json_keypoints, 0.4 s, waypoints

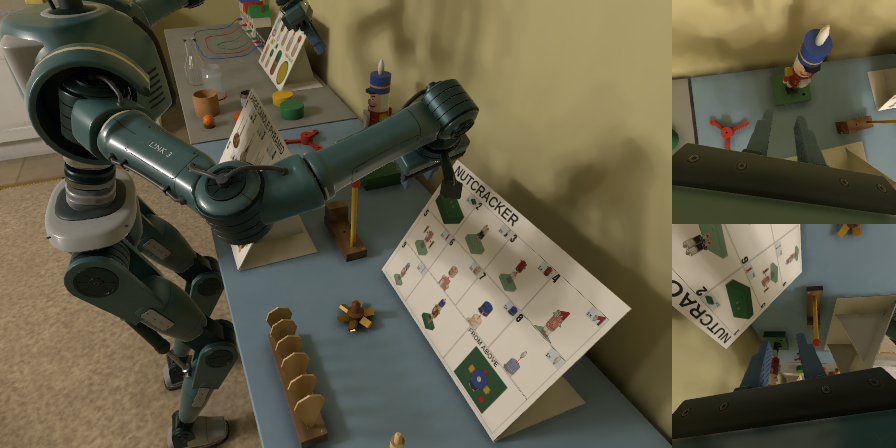R 542 -375 1060, 17 52 -84, -97 -5 -22, 33. L 548 191 1126, 50 -19 -84, -36 -93 0, 28. Base. Camera 182 -949 1474, 27 74 -62, 94 -34 0
{"right": {"points": [521.8, -437.0, 1160.9, 567.5, -373.9, 1065.9, 516.1, -376.3, 1054.2]}, "left": {"points": [487.9, 214.2, 1227.0, 539.5, 168.6, 1125.8, 556.7, 213.8, 1125.8]}, "base": [0.0, 0.0, 0.000]}

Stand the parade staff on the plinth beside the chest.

{"right": {"points": [521.7, -436.9, 1206.8, 567.6, -373.8, 1111.9, 515.7, -376.3, 1100.1]}, "left": {"points": [487.9, 214.3, 1272.7, 539.5, 168.8, 1171.5, 556.7, 213.9, 1171.5]}, "base": [0.0, 0.1, 0.000]}
